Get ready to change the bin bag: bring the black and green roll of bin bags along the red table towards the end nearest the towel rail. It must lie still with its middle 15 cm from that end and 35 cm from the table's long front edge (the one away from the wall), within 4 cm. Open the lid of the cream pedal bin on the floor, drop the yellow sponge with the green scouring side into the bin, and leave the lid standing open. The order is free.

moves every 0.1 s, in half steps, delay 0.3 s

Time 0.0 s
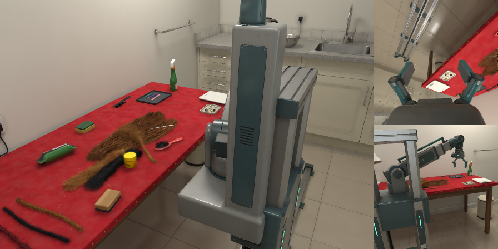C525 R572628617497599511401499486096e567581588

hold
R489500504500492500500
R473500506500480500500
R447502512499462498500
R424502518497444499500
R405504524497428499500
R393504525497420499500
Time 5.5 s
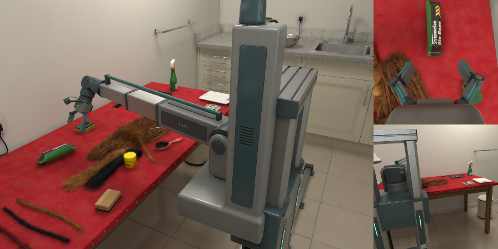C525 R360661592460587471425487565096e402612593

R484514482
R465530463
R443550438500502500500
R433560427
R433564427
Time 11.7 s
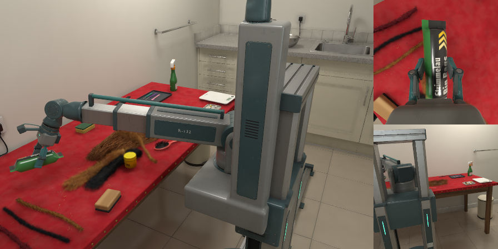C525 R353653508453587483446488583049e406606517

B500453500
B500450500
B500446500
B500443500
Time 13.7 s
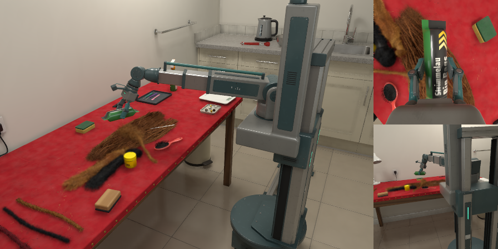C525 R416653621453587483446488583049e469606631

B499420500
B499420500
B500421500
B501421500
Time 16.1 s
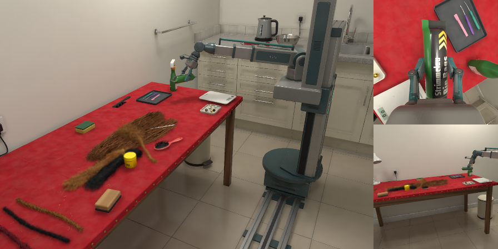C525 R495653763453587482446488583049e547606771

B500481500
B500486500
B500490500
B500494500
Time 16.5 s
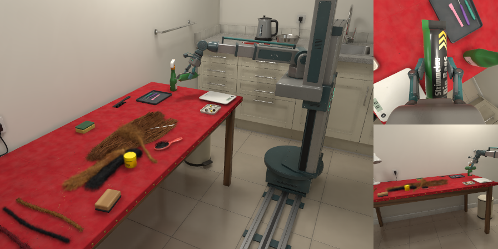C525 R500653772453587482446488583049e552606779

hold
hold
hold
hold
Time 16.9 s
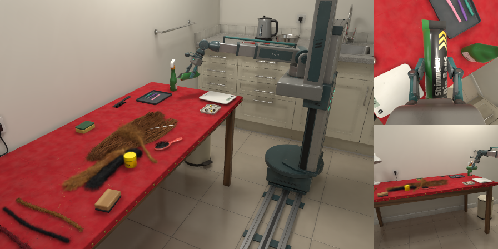C525 R502653775453587482446488583049e553606782

hold
R503524501
R503552501
R503586503
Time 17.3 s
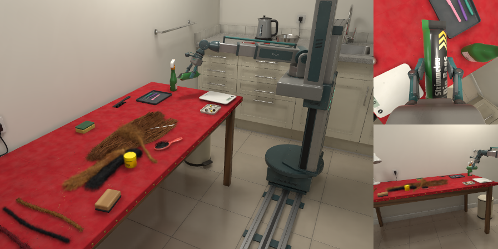C525 R502653775453587482446488583049e553606782

R504604505
R506604505502500499500
R506594505
R503576503
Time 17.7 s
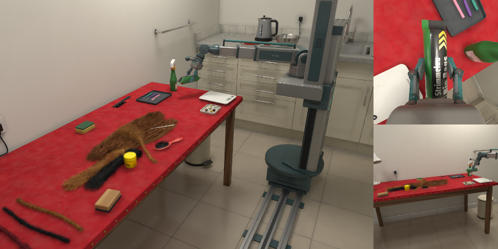C525 R502664775453587482446488583049e553616782

R503562501
R503550501
R502542499
R500528500
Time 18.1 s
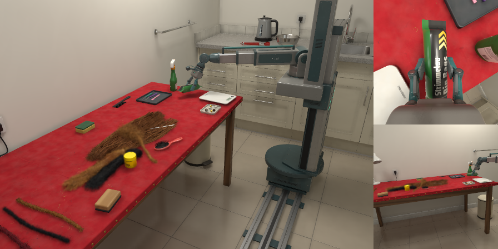C525 R503679776454587483446487583049e554628782

R500514500
hold
hold
R500502500500500500529
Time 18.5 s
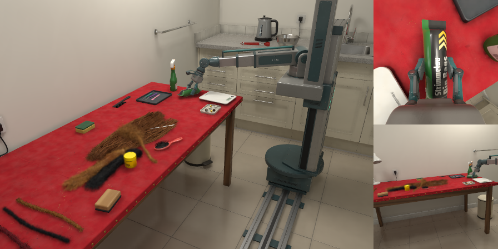C525 R503684776453587483446487583049e554633782

hold
hold
hold
hold
hold
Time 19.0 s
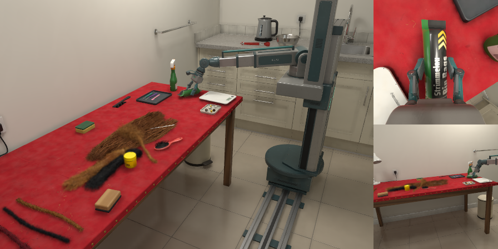C525 R503685776453587483446487583061e554633782

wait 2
R512474505
R526446511
R544414520
R558400530500502500500
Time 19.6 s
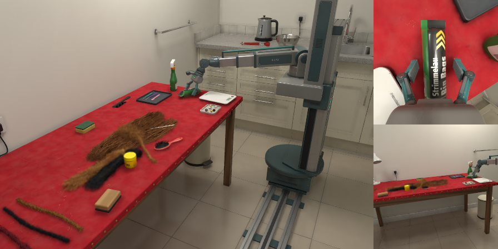C525 R503685776453587483446487583078e554633782

R566408550498508501500
R575428573494516502460
R578464595492526500460
R578490609492530500460
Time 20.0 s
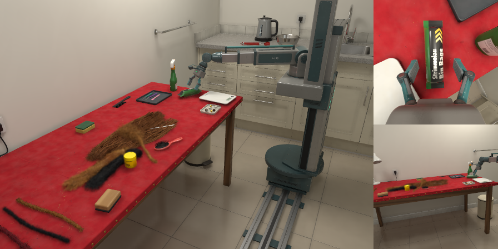C525 R510671779453587483446487583078e563620786

R576510616492534500500
R575516619492534502460
R575520619490534503460
R575524619490534503460
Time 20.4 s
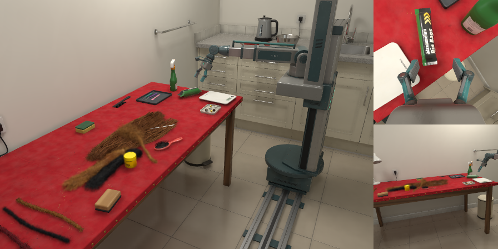C525 R523665795451586486458491590067e577617798

R576536615490538501467
R576548608490540501500
R572568597490544501500
R568586583490544501500
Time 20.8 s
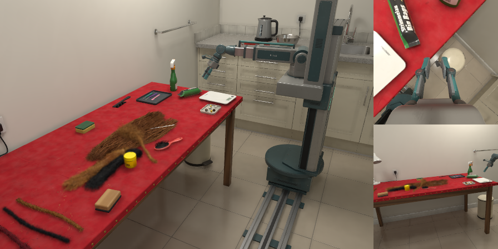C525 R535668814447584491477496597011e590621811

R559606561488546502500
R551620541488544502500
R541630518490542501500
R532636502490540501500
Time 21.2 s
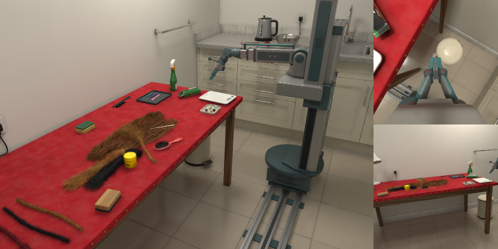C525 R547680830445583499501502600000e601632819

R524636488492538500500
R519638479492536500500
R516638476492534500500
R515638474490532501500
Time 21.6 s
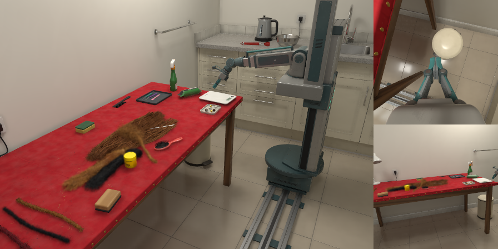C525 R553701833444583507525509596000e606650816

R515638474490532501500
R515638474490532501500
R515638474492534500500
R515636474492534500500
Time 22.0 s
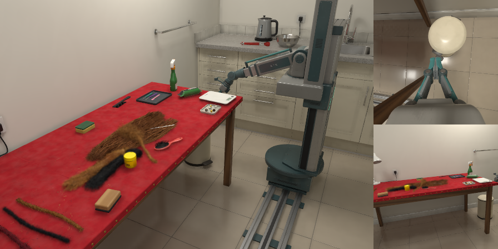C525 R556724830445583513543514589000e607669811

R515630474492532500500
R514620477492528500500
R511598482492522500500
R508572485494518500500
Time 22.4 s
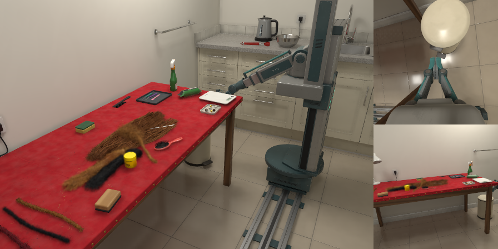C525 R558747825448583520559519578000e607688805

R506542492
hold
hold
hold
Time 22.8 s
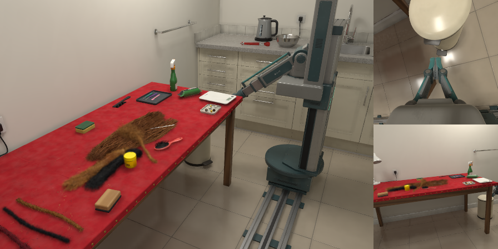C525 R560763822450584523569522569000e606700802

hold
R484526495
R470552491500502500500
R454582487
R448594487500504500500
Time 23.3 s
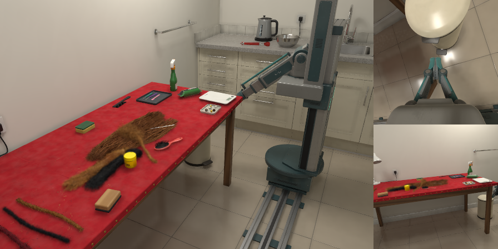C525 R560764822451584523570522568000e606701802

R447600485
R448598487498504501500
R455590495
R462578506
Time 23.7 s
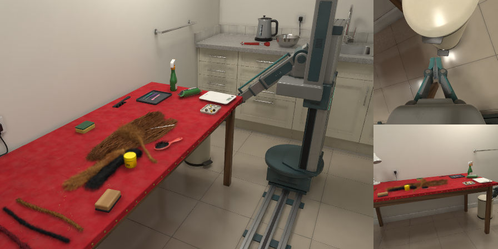C525 R553777820451584524571522567000e597714800

R468566518
R472556525
R476540531
R478522530
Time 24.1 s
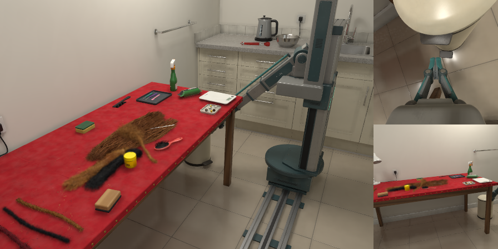C525 R546792820451584524571523566000e590728801

R481498527
R487478519
R493462511
R497454505
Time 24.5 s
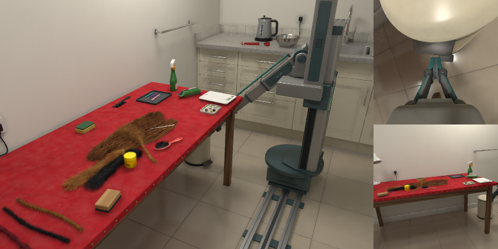C525 R542798825451584524571523566000e586733805

R497446505
R497440505
R494428508
R492418513503500501500
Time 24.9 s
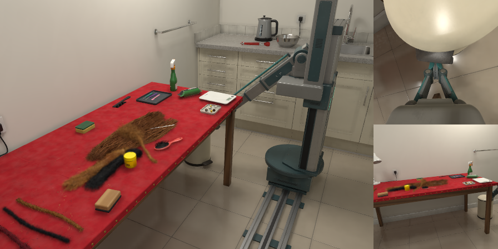C525 R540792826451584524571523566000e585726806

R485404519
R481390527503500503500
R474384538503500503500
R468382546503500503500
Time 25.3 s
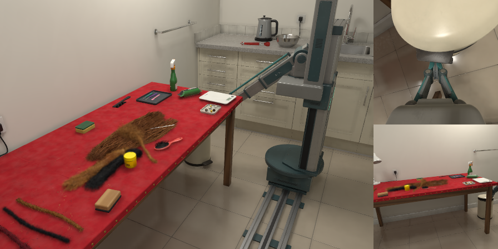C525 R540781828451584524571523566000e585715807

R461386556505500503500
R457392562505500503500
R451400570
R448406575503500503500
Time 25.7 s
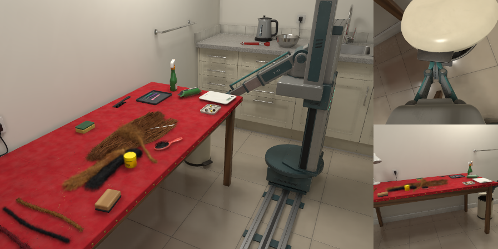C525 R535762834450583525571522567000e582698812

R444414581
R440420584
R436430589500500500500
R433438594
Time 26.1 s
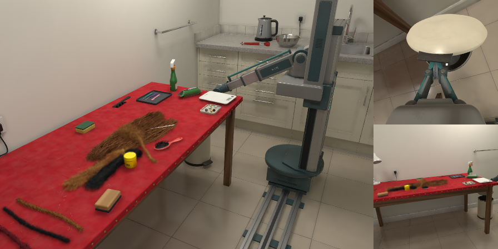C525 R528745845449582527571522567000e576685822

R431450599497500499500
R429460600
R429472600
R431482595497500499500
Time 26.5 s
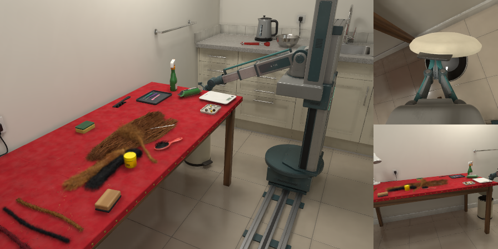C525 R517733860449582527571522567000e565677835

R442490581
R455496562
R474498538
hold
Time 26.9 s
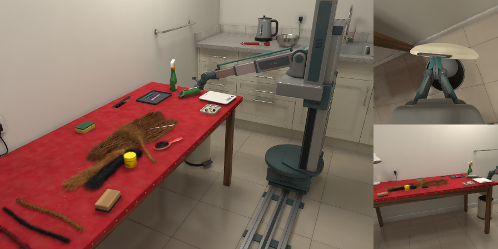C525 R506728876450583525571522567000e553673851

hold
hold
R500500500
hold
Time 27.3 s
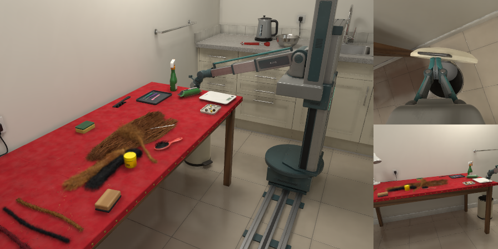C525 R501728882450583525571523567000e550673855

R506490492502496499500
R516470476504490499500
R529444459505480496500
R539420446507472496500
R546406439506466494500
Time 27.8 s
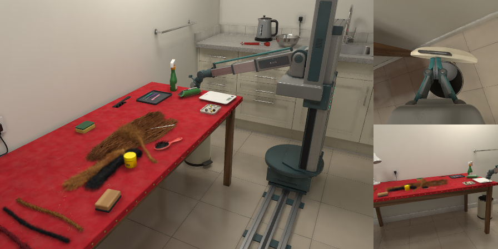C525 R502727881450583525570522568000e551672854

R549396436506462494500
R552390440508462493540
R552388444508462493540
R552388446508462493540
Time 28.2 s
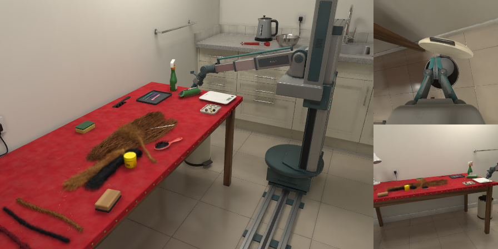C525 R509712872449584519557517580000e559659848

R551386448506462494540
R551386448508462493540
R551386448508462493540
R551386448508462493540
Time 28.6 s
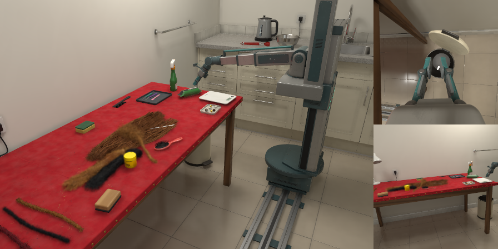C525 R518694863448585512539511591032e568642843

R551386448506460494536
R551388450506462494500
R550390451507462496500
R547400456507466496500
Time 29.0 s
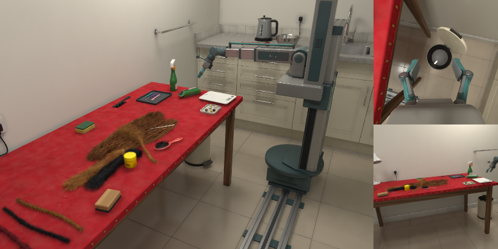C525 R526674854450586505518505598088e576624838

R538414461507470496500
R527440473505480496500
R514466485501488497500
hold
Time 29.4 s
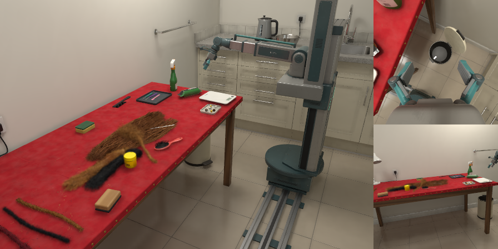C525 R534657846452588499498501600096e582609834

hold
hold
hold
B500504500
